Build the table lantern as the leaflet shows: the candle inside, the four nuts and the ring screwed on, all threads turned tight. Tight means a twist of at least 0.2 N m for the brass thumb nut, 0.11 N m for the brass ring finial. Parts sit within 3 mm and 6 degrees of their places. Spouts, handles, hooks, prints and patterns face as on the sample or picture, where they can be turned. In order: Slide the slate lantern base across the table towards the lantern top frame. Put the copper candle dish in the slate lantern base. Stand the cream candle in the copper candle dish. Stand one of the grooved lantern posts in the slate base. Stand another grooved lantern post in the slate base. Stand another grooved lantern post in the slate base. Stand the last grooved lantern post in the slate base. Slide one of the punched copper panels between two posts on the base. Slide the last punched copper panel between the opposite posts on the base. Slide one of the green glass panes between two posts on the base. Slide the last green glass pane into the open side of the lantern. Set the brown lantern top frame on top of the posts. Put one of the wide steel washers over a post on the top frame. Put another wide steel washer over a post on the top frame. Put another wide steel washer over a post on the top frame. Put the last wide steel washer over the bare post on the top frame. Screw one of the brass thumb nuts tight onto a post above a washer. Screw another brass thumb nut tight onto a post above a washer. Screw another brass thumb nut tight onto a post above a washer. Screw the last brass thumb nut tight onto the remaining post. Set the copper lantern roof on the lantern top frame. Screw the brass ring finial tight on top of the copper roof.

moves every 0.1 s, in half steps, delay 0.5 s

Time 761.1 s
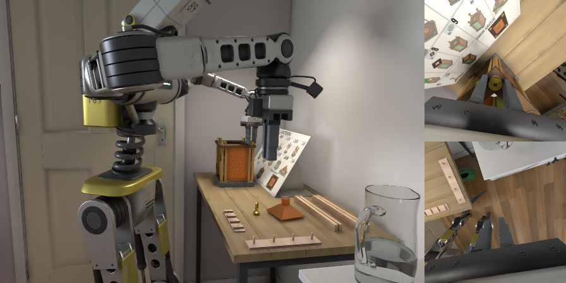C508 R534532402500600500513500401016e474489364 L550554600500600500442500419032e482475607

L500500500500390500500
L500500500500390500500
L500500500500392500500
L500500500500392500500e500500500
L500500500500390500500
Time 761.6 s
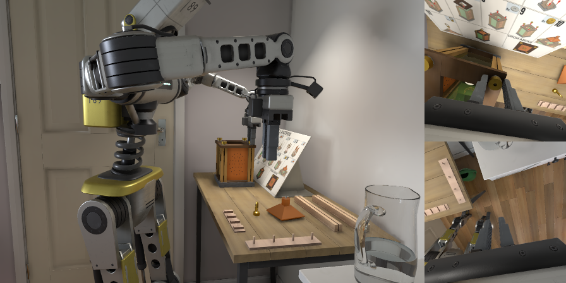C508 R534532402500600500513500401016e474489364 L550554600500600500541500409032e483473607

L500500500500390500500
L500500500501392502500
L500500500500392500500
L500500500500390500500
L500500500500398500500
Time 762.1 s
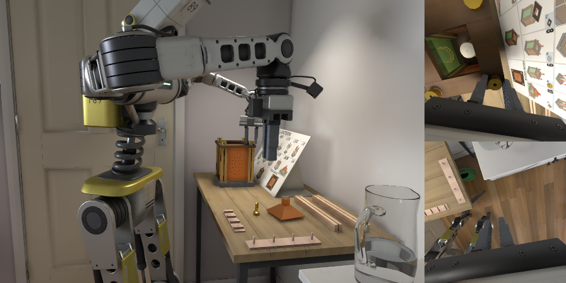C508 R534532402500600500513500401016e474489364 L550554600500600500598500480032e483472606

L500500500500438500500
L500500500500478500500
hold
hold
L500500500500502500481
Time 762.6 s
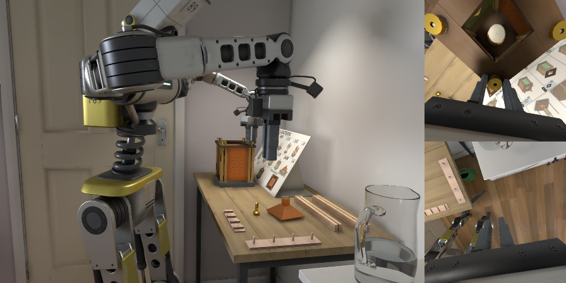C508 R534532402500600500513500401016e474489364 L550554600500600500567500574032e484470605

hold
hold
hold
L500500500500508500500
L500500500500546500500
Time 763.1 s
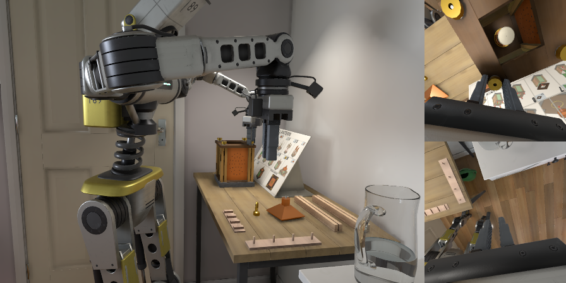C508 R534532402500600500513500401016e474489364 L550554600500600500552500585024e485469605

L500500500500588500500
L500500500500606500500
L500500500500608500500
L500500500500608500500
L500500500500608500500
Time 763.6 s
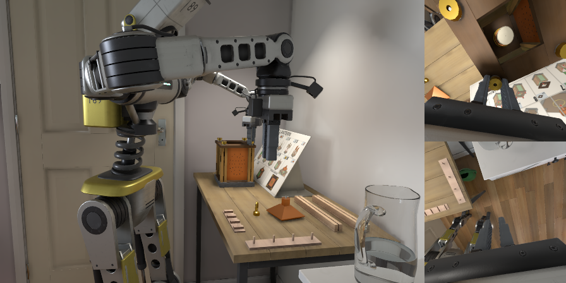C508 R534532402500600500513500401016e474489364 L550554600500600500565500576024e485469605

L500500500500610500500
L500500500500610500500
L500500500500608500500
L500500500500608500500
L500500500500610500500
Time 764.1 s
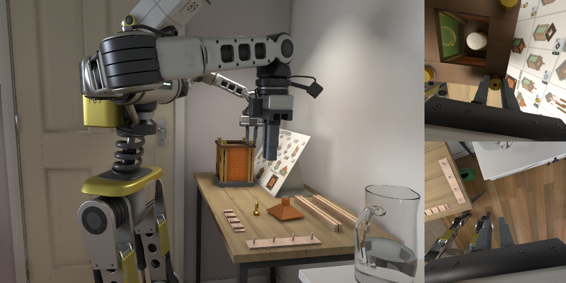C508 R534532402500600500513500401016e474489364 L550554600500600501599500484024e484471606

L500500500500610500500
L500500500500608500500
L500500500500608500500
L500500500500610500500
L500500500500610500500
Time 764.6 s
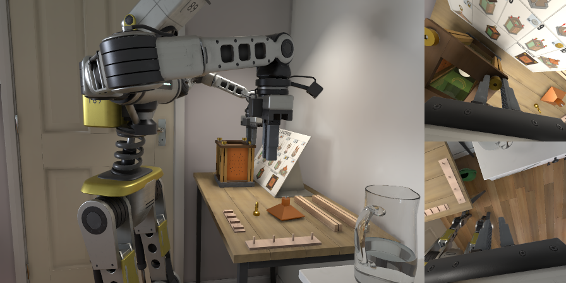C508 R534532402500600500513500401016e474489364 L550554600501600500545500411024e483473606

L500500500500610500500
L500500500500610500500
L500500500500608500500
L500500500500608500500
L500500500500610500500e495510503
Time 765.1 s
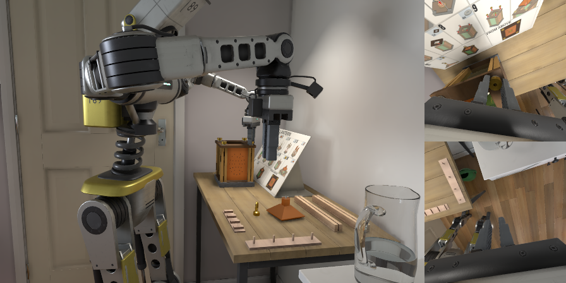C508 R534532402500600500513500401016e474489364 L550554600500600500437500422024e483474607

L500500500500610500500
L500500500500608500500
L500500500500608500500
L500500500500610500500
L500500500500602500500
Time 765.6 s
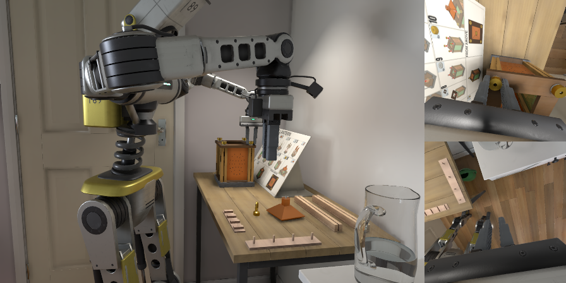C508 R534532402500600500513500401016e474489364 L550554600500600500401500516024e482476607

L500500500500562500500
L500500500500522500500
hold
hold
L500500500500500500510
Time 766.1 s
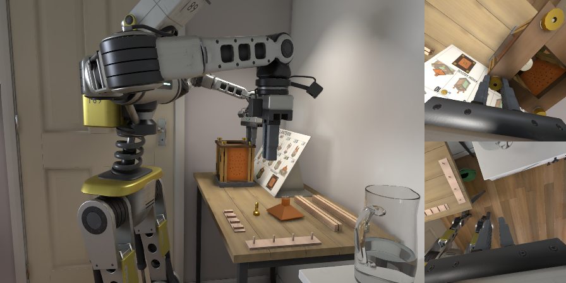C508 R534532402500600500513500401016e474489364 L550554600500600500462500592024e482477608

L500500500500500500508
hold
hold
L500500500500492500500
L500500500500454500500
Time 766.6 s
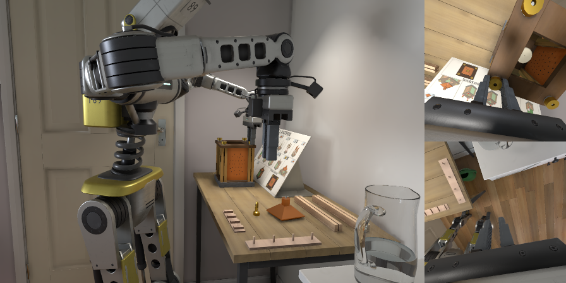C508 R534532402500600500513500401016e474489364 L550554600500600500471500596024e482477608

L500500500500412500500
L500500500500394500500
L500500500500390500500
L500500500500390500500
L500500500500392500500
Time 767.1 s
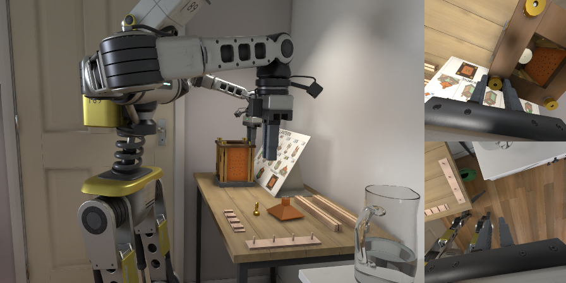C508 R534532402500600500513500401016e474489364 L550554600500600500464500593032e482477608

L500500500500392500500
L500500500500390500500e500500500
L500500500500390500500
L500500500500392500500
L500498500500392500500
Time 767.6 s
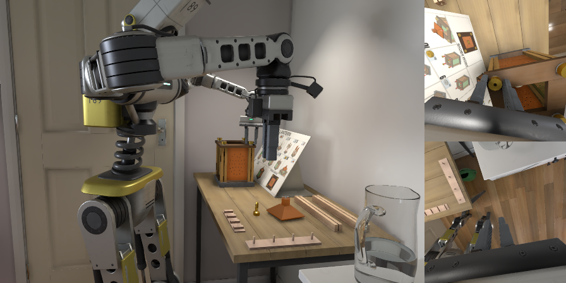C508 R534532402500600500513500401016e474489364 L550554600500600500400500509032e482476607

L500498500500390500500
L500500500500390500500
L500502500500392500500
L500500500500392500500e500500500
L500500500500390500500
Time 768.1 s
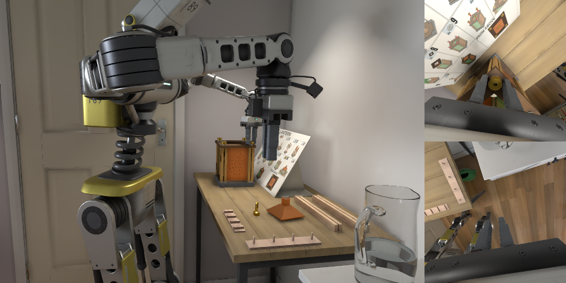C508 R534532402500600500513500401016e474489364 L550554600500600500442500418032e482475607

L500500500500390500500
L500500500501392502500
L500500500500392500500
L500500500500390500500
L500500500500390500500
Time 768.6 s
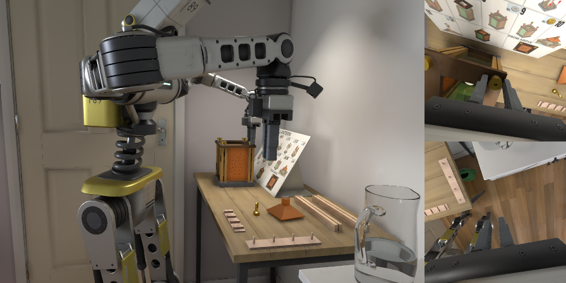C508 R534532402500600500513500401016e474489364 L550554600501600500542500409032e483473607

L500500500500392500500
L500500500500392500500e502498499
L500500500500390500500
L500500500500390500500
L500500500498398501500
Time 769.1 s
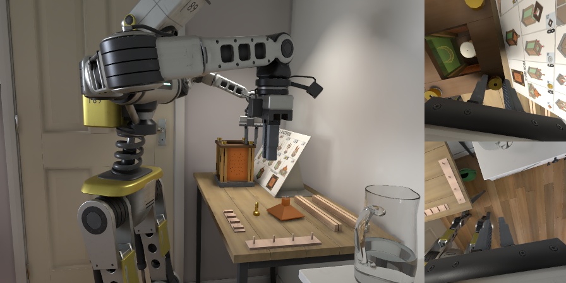C508 R534532402500600500513500401016e474489364 L550554600500600500600500491032e484471606

L500500500498438501500
L500500500500480500500
L500500500
hold
L500500500500500500481
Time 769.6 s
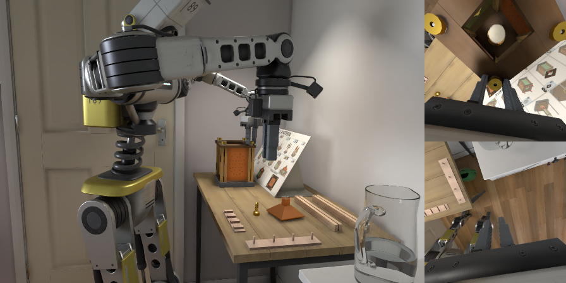C508 R534532402500600500513500401016e474489364 L550554600500600500560500580032e485470605

hold
hold
hold
L500500500500508500500
L500500500500546500500
L500500500500586500500
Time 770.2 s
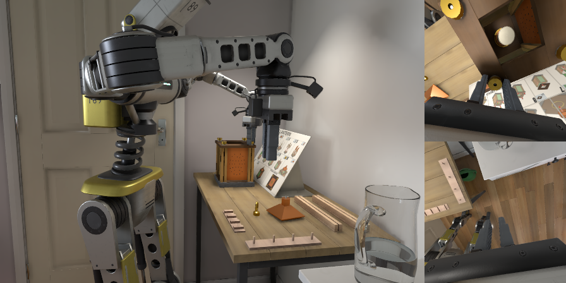C508 R534532402500600500513500401016e474489364 L550554600500600500552500585028e485469605

L500500500500604500500
L500500500500608500500
L500500500500608500500
L500500500500606500500
L500500500500606500500
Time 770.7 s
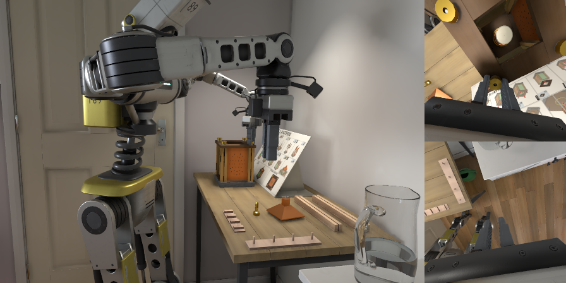C508 R534532402500600500513500401016e474489364 L550554600500600500564500576024e485470605

L500500500500608500500
L500500500500608500500
L500500500499608498500
L500500500499608498500
L500500500500608500500
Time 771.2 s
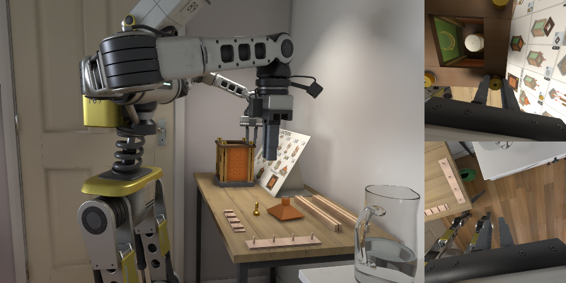C508 R534532402500600500513500401016e474489364 L550554600500600500599500486024e484472606

L500500500500608500500
L500500500500606500500
L500500500500606500500
L500500500500608500500
L500500500500608500500
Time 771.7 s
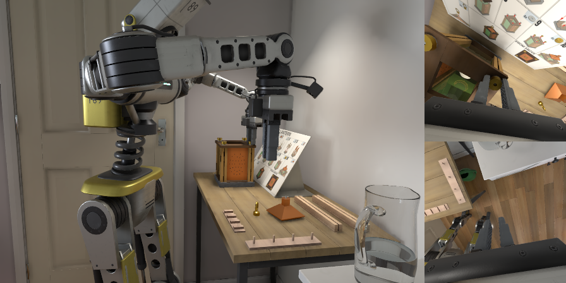C508 R534532402500600500513500401016e474489364 L550554600500600500539500408024e483473606

L500500500500608500500
L500500500500608500500
L500500500500608500500
L500500500500608500500
L500500500500606500500
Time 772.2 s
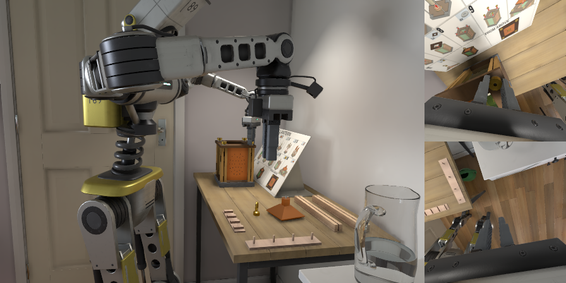C508 R534532402500600500513500401016e474489364 L550555600500600500433500426024e483475607

L500500500500606500500e499512503
L500500500500600500500
L500500500500564500500
hold
hold
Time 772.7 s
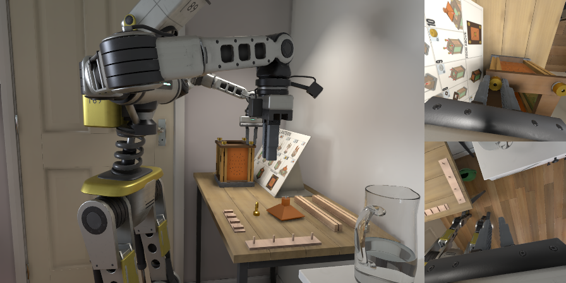C508 R534532402500600500513500401016e474489364 L550555600500600500402500519024e482476607

hold
L500500500500502500510
hold
hold
hold
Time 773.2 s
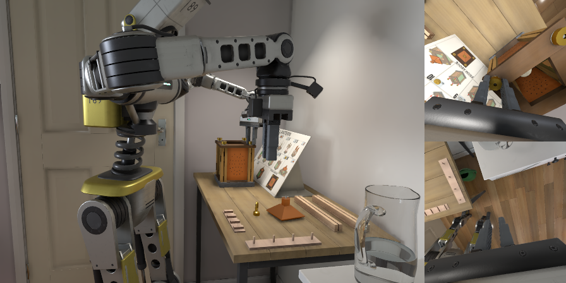C508 R534532402500600500513500401016e474489364 L550555600500600500428500569024e482477608

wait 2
L500488500
L501474497
L503464486500498500500
L506462470500496500503
L513478444500494500500
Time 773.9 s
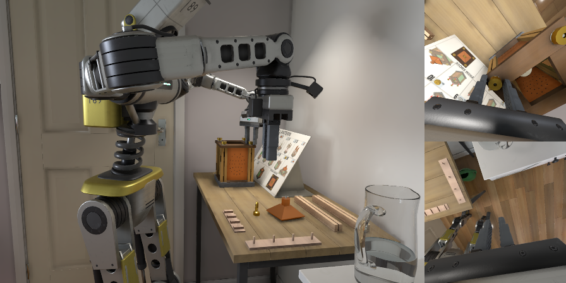C508 R534532402500600500513500401016e474489364 L550555600500600500429500570034e482477608

L519500416500492500500
L521520405500488500500
L522532402500488500503
L522540402500488500500
L523544404500488500500
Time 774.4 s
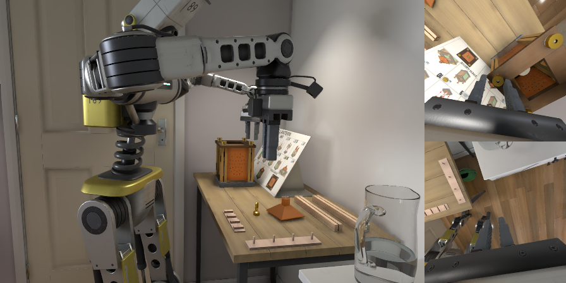C508 R534532402500600500513500401016e474489364 L551547595500600500427500568037e482477608

L525544403500488500500
L523544404500488500504e558578453
L523544404500488500500e555568445
L522544402500488500500
L522546402499488498500
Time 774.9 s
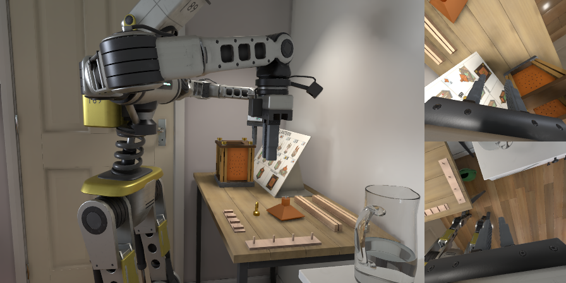C508 R534532402500600500513500401016e474489364 L557554569500600500420500560040e497501604

L523544404499488498504
L523544404500488500500
L521542405500490500500
L519540411499490498500
L517534424499490498503
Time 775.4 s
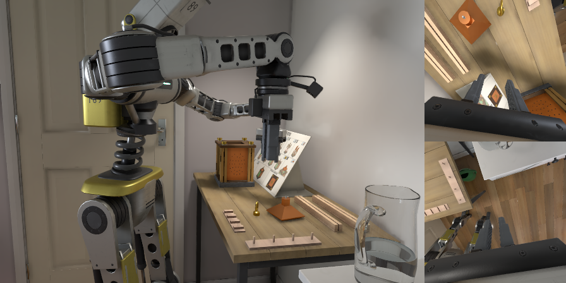C508 R534532402500600500513500401016e474489364 L564567541500600500414500550044e512521587

L513524446
L508514468500496500500
L505506485
hold
hold
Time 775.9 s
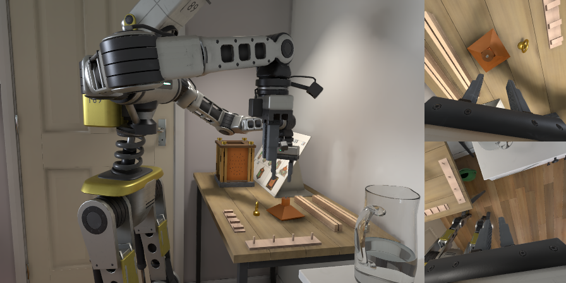C508 R534532402500600500513500401016e474489364 L570577518500600500409500542048e521529570

hold
L498508501
L499518498
L499530498
L499540498499502498500
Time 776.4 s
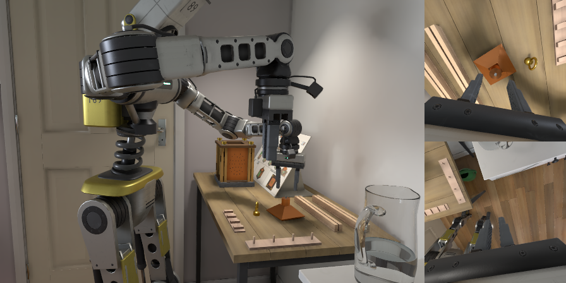C508 R534532402500600500513500401016e474489364 L572581509500600500408500538051e523531563

L500544500
L500542500
L500532500
L500520500
L500510500
